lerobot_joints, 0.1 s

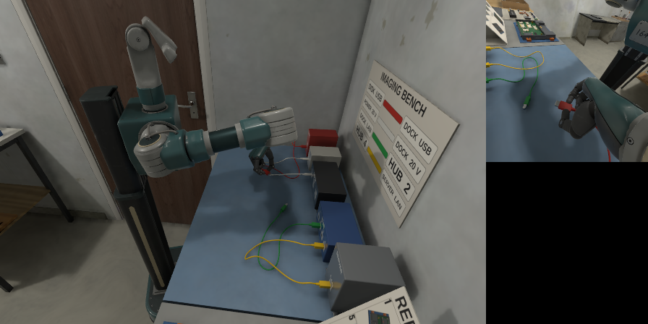R joints 102 7 -115 91 -60 109 60, 419 -37 912, 17 -40 -90, -89 -45 3, 5, tips 18 32 107, 18 60 108, 6 45 63, -10 43 56, -22 42 51. Torso joints 637. Base. Camera 198 -752 1509, 14 80 -59, 98 -19 -1
{"j1.pos": 102.2, "j2.pos": 6.7, "j3.pos": -114.8, "j4.pos": 91.1, "j5.pos": -60.1, "j6.pos": 108.9, "j7.pos": 60.0, "grip.pos": 6, "thumb_x.pos": 17.8, "thumb_y.pos": 32.3, "thumb_z.pos": 106.5, "index_x.pos": 18.0, "index_y.pos": 59.9, "index_z.pos": 108.2, "middle_x.pos": 6.4, "middle_y.pos": 45.3, "middle_z.pos": 62.7, "ring_x.pos": -10.0, "ring_y.pos": 42.8, "ring_z.pos": 56.0, "little_x.pos": -21.8, "little_y.pos": 41.9, "little_z.pos": 50.6, "t1.pos": 636.7, "forward.pos": 0.0, "left.pos": 0.0, "turn_left.pos": 0.0}

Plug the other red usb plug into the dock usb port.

{"j1.pos": 105.2, "j2.pos": 4.4, "j3.pos": -118.9, "j4.pos": 90.7, "j5.pos": -66.8, "j6.pos": 108.6, "j7.pos": 46.1, "grip.pos": 0, "thumb_x.pos": 17.8, "thumb_y.pos": 41.3, "thumb_z.pos": 101.5, "index_x.pos": 20.0, "index_y.pos": 48.9, "index_z.pos": 101.2, "middle_x.pos": 6.5, "middle_y.pos": 44.6, "middle_z.pos": 62.4, "ring_x.pos": -10.6, "ring_y.pos": 42.3, "ring_z.pos": 55.6, "little_x.pos": -21.4, "little_y.pos": 41.9, "little_z.pos": 50.5, "t1.pos": 636.7, "forward.pos": 0.2, "left.pos": 0.0, "turn_left.pos": 0.0}
